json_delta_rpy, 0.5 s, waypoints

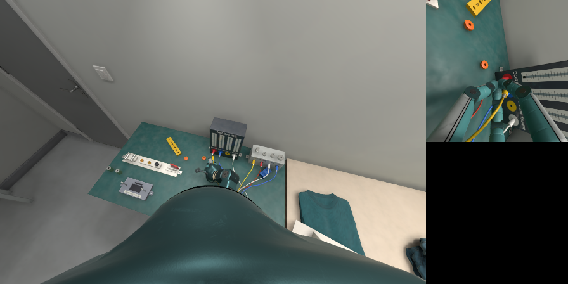R 476 -15 900, 83 13 -54, 43 -77 47, 0, tips 0 -6 155, 8 5 155, -8 5 156. Base. Camera 100 -5 1685, 55 -4 -83, -7 -100 0

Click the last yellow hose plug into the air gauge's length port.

{"arm": {"position": {"x": -0.1, "y": 0.0, "z": 0.0}, "grip": 0.30, "thumb": {"thumb_x": 0.0, "thumb_y": 31.3, "thumb_z": -22.2}, "index": {"index_x": -35.9, "index_y": -20.5, "index_z": -33.3}, "middle": {"middle_x": 37.7, "middle_y": -21.4, "middle_z": -34.7}}}
